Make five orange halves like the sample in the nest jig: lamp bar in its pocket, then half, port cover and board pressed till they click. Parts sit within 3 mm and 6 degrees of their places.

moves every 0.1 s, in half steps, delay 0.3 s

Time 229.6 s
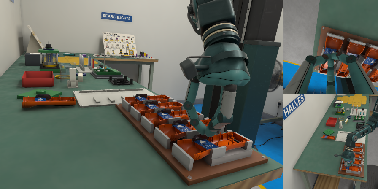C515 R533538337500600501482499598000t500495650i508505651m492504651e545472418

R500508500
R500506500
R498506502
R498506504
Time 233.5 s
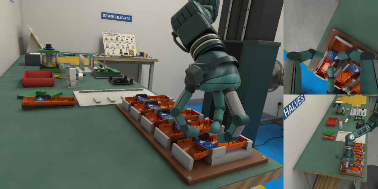C515 R533543335507598483459518589040t500471638i524514637m475514637e544472421

R500508500
hold
hold
R500500500
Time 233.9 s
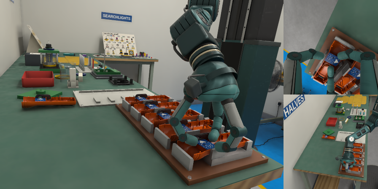C515 R533547335507599484459517589040t500472637i524514637m475514637e543472419

hold
hold
Rt500505500i495497500m505497500
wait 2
Rt500503500i495497500m505497500
Rt500503500i499500500m501500500
Rt500503500i500500499
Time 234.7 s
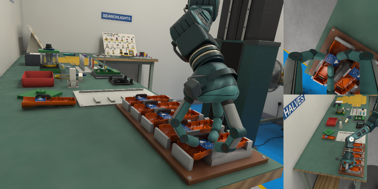C515 R533547335507598484459517589035t500474636i522513637m477513637e543472419

Rt500499499i497499498m503499498
Rt500500499i494497497m505497497
Rt500501499i493496497m506496497
hold
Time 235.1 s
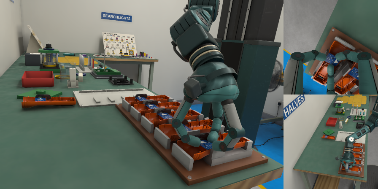C515 R533547335507598484459517589029t500478636i520511638m480512638e543472419

hold
hold
hold
hold
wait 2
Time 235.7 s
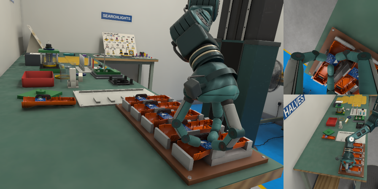C515 R533547335507598484459517589028t500480635i520511637m480512637e543472419

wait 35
R500498500
R500496500
R500496500
R500496500
hold
hold
hold
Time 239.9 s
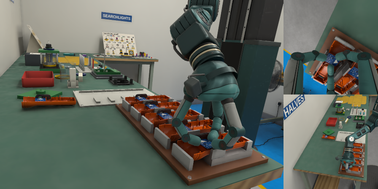C515 R533546335507598484459517589027t500480635i519511637m480512637e543472419

R498500502
R498500506
R498502504502500502500
R500502502504500502500
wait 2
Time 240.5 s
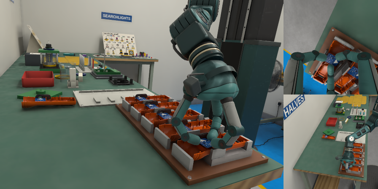C515 R533546336507598484459517589027t500480635i519511637m480512637e543472420

hold
R500500500t500498500i496498497m504498497
Rt500496501i500500498m500500498
Rt500494501i503502499m498501499
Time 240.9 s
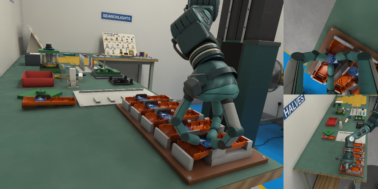C515 R533547336507599486459515590027t500480635i520511637m480512637e543472419

Rm497502500
Ri503502500
R500496500
R500482500
R500464500
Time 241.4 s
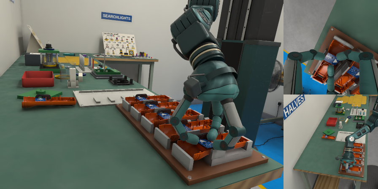C515 R533547336507599486459515590034t500474636i522512636m478512636e543472419

R500446500504500502500
R500442502508502504500
R500462504514506506500
R500488506520510507500
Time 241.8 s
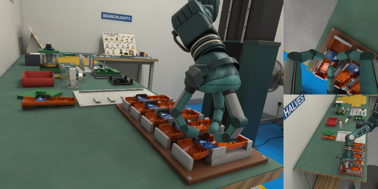C515 R533541336506599486459515590037t500474636i523513636m477513637e544472420

R498508504516508507500
R500518502510504506500
R500514502504500502500
hold
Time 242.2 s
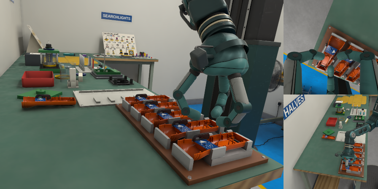C515 R533535337501600497463503593037t500474636i523513636m477513637e544472419

hold
R500500500
Rt500506504i495497502m505497502
Rt500505506
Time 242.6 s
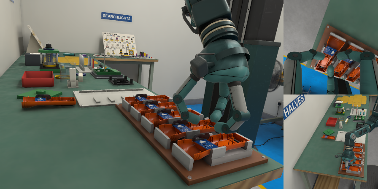C515 R533537338500600500463500593037t500474636i523513636m477513637e544472417

Rt500505506i495497502m505497502
Rt500506505i495497502m505497502
Rt500508503i495497502m505497502
Rt500510501i495497501m505497501
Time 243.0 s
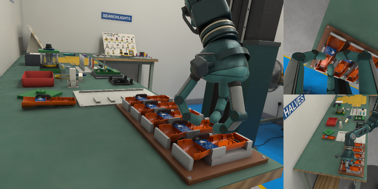C515 R533537338500600500463500593030t500478640i520512638m480512638e544472417

Rt500511499i494497501m506497501
Rt500512498i494497501m506497501
Rt500513497i494497501m506497501
Rt500512496i494497501m506497501
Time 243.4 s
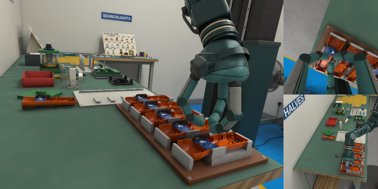C515 R533537338500600500463500593013t500488645i514508640m486508641e544472417

Rt500508497i494497501m506497501
Rt500507497
Rt500506497i494497500m506497500
Rt500500491i493496492m507496491
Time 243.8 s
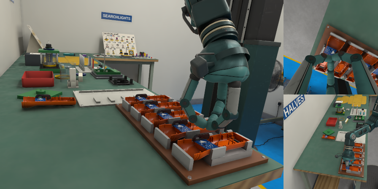C515 R533537338500600500463500593000t500498644i510506643m490506644e544472417

Rt500494491i498499492m502499491
Rt500489493i504503492m496502492
R500498500t500486497i510506495m490506495
Rt500483499i514508498m486508498
Rt500485499i513507500m487508500
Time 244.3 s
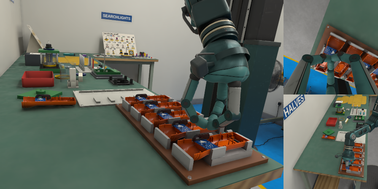C515 R533537338500600500463500593000t500495643i508505643m492505643e544472417

R500502500498500500500
R502510494486496494500t500496499
R504518490474494489500
R502524494476494489500
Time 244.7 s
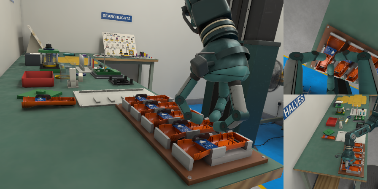C515 R533537338500600500463500593031t500476637i520512636m480512636e544472417

R500526494482496493500
R500528496490498496500
R500528500
R500522500
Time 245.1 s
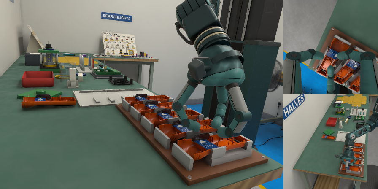C515 R534540336506599486460515591040t500472636i524514637m476514637e544472421

R500516500
R500510500
hold
hold
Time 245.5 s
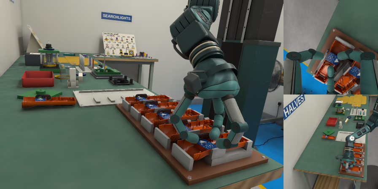C515 R534545335508598482460520589040t500472636i524514637m475514637e544472420

R500500498
hold
R500500500
Rt500504500i497498500m503498500
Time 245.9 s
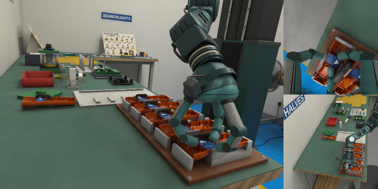C515 R534547335508598482460520589040t500472636i524514637m476514637e543472420

Rt500506500i495497500m505497500
hold
Rt500503500i496498500m504498500
Rt500499500i498499499m502499499
Rt500500499i496498497m504497497
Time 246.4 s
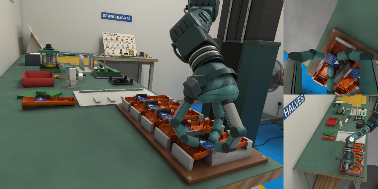C515 R534547335508598482460520589034t500475636i522513637m478513637e543472420

hold
Rt500501499
hold
hold
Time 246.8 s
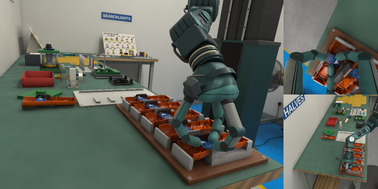C515 R534547335508598482460520589030t500477636i520512637m480512637e543472420

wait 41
R500498500
R500496500
R500496500500498500500
R500496502
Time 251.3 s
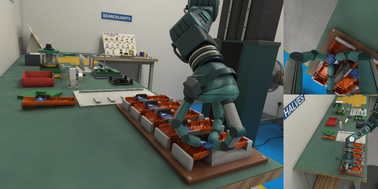C515 R534547335508598482460520589029t500478635i520512636m480512636e543472420

R498498502500498498500
R498500504500496498500
R498500502
hold
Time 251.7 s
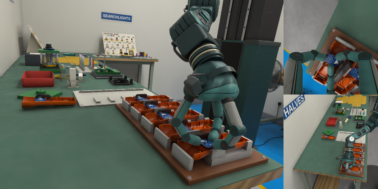C515 R534546335508598482459520589029t500478635i520512636m480512636e543472420

hold
R500502502498500500500
R500502502496500498500
R500504502
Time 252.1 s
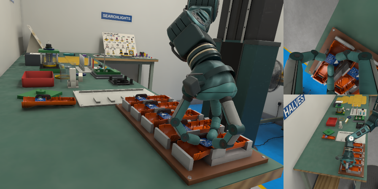C515 R533546336509598482458520588029t500478635i520512636m480512636e543472420

hold
R498504500
hold
hold
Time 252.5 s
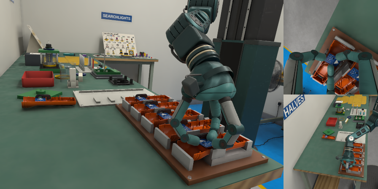C515 R533547336510598480458522588029t500478635i520512636m480512636e543472421

R500504500504500504500
R500502500510500506500
R500502500
hold
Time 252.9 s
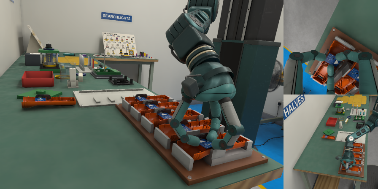C515 R533547336510598481458522588029t500478635i520512636m480512636e543472420

hold
hold
hold
R500500502
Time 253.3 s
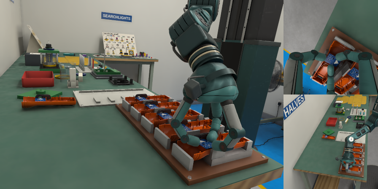C515 R533547336508599485457517589029t500478635i520512636m480512636e543472419

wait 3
Rt500499500i498499498m502499498
Rt500496501i501501500m498501500
Rt500495501i504502500m496502500
Rt500496501
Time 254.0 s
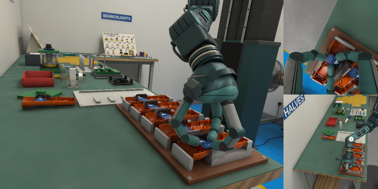C515 R533547336507599485457517589029t500478635i520512636m480512636e543472419

Ri503502501m496502501
Rm496502501
hold
Rm497502501
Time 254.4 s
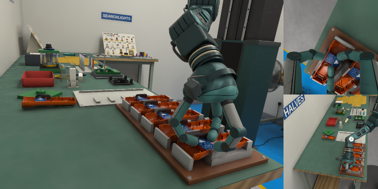C515 R533547336508599485458517589037t500473636i523513636m478513636e543472419

hold
Rm498501501
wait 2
R500482502
R500460502500500500500m500500501
R498442500504502502500
R498436502508504504500m502499500
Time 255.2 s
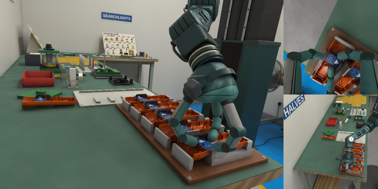C515 R533547336508599485458517589040t500472636i524514637m475515636e543472419

R500458502516506507500
R500488504520510509500m501499499
R500508502516508507500
R500518502510504506500
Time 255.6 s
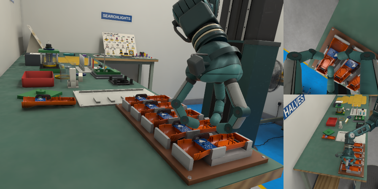C515 R533536336506599488459514590040t500472636i524514637m475515637e544472421

hold
R500504500502500500500
R500500500
hold
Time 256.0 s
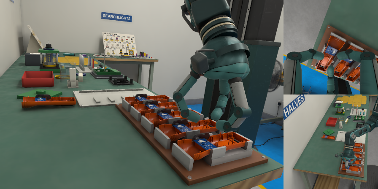C515 R533537337500600499463501593039t500472636i524514637m476514636e544472418

Rt500506503i495497502m505497502
Rt500505506
Rt500505506i495497502m505497502
Rt500506505i495497502m505497502
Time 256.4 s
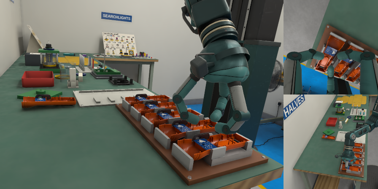C515 R533537338500600500463500593039t500472636i524514637m476514636e544472417

Rt500508503i495497502m505497502
Rt500510502i495497502m505497502
Rt500511500i494497502m506497502
Rt500512498i494497501m506497501
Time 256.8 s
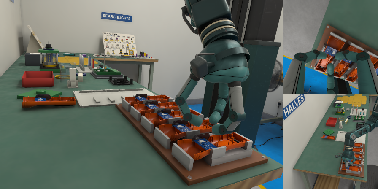C515 R533537338500600500463500593026t500479643i519511640m481511639e544472417

Rt500513496i494497501m506497501
Rt500513496i494497501m506497501
Ri494497501m506497501
Rt500507498m506497501
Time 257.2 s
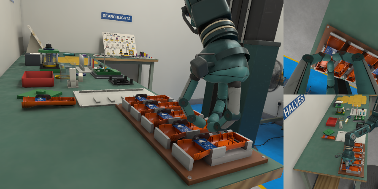C515 R533537338500600500463500593008t500492644i513507642m488507642e544472417

Ri494497500m506497500
Rt500506497i494497500m506497500
R500504500t500505498i494497500m506497500
R500508500t500504499i494497500m506497500
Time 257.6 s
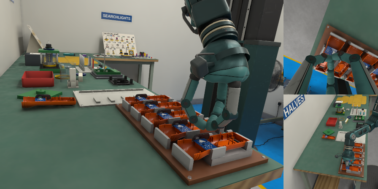C515 R533537338500600500463500593000t500498645i510506645m490506645e544472417

R500510500t500502501i494497500m506497500
R500510500i493496499m507496499
R500510500i492495498m508496498
R500508500i492495497m508495497
R500508500
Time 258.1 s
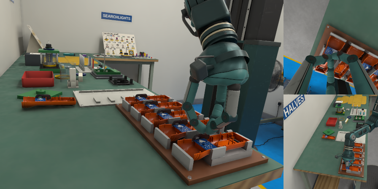C515 R533538338500600500463500593000t500497648i509505649m491505649e544472417

R500508500
R500508500
R500506500
R500506500
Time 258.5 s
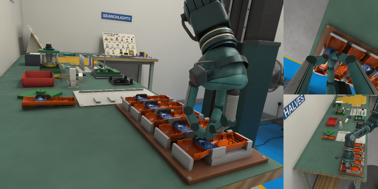C515 R533541338500600500463500593000t500495650i508505651m492505651e544471417

R500506500
R500510500
R500516500
R500520500
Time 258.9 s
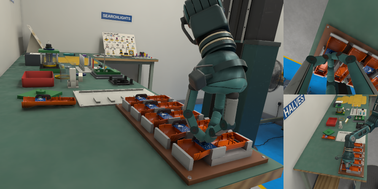C515 R533542338500600500463500593000t500495650i508505651m492505651e544471416

R500524502i493496496m507496496
R500530502i495497498m508496496
R500532502i495497498m505497498
R500534502m505497498
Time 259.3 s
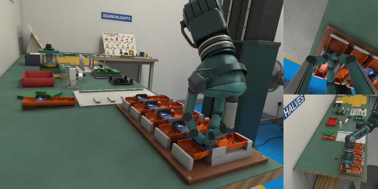C515 R533543337500600499463501593000t500495650i508504651m492504651e543471415

R500532502
R500522502
R500506504
R500480502i497498499
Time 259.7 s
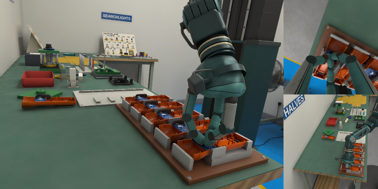C515 R533544337500600499463501593000t500495650i508504650m492504650e543471415

R498456508502502500500
R483446539500512500500
R470458571500522500500
R465484579500524500500
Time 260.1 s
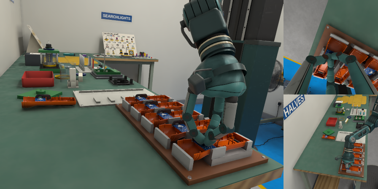C515 R533543337500600500463500593000t500495650i508505651m492505651e544471416

R468502565500522500500
R479516539500514500500
R491518516
R496514506502502502500
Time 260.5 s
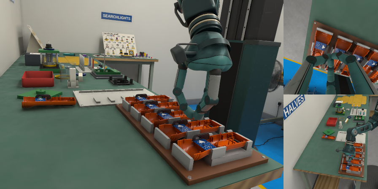C515 R528534349500600500475500597000t500495650i508505651m492505651e546473428

hold
hold
hold
R500512498
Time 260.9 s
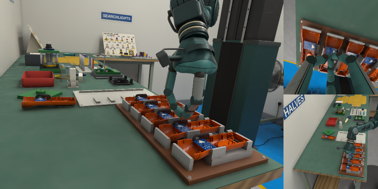C515 R525537354500600500481500598000t500495650i508505651m492505651e548474432

R500526498
R502528500
R500520500
R500516500
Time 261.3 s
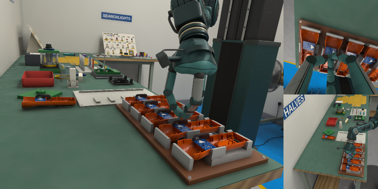C515 R525538355500600500482500598000t500495650i508505651m492505651e548474432

R500518500
R500518500
R502524502
R502530502m504497498
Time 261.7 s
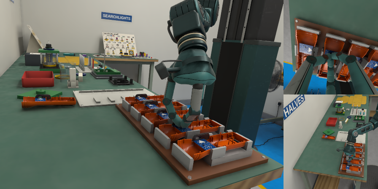C515 R525543354500600500482500598000t500495650i508505651m492505651e547474431

R502532502502500498500i497499499
hold
R502530502t500505498
R502520502
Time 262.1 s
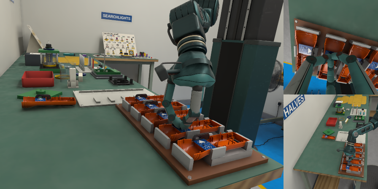C515 R525544354499600499482501598000t500495650i508505650m492505650e547474431

R502506502m503498500
R502480502i498499500
R498454508
R483446537
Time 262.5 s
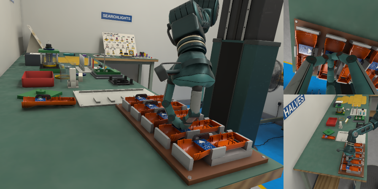C515 R525544354500600499482501598000t500496650i508505650m492505650e547474431

R468460569
R464484577
R470502567
R479516541
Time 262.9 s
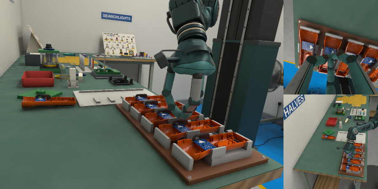C515 R523536357500600500482500598000t500495650i509505651m491505652e548474434

R489520518
hold
R500504502
hold
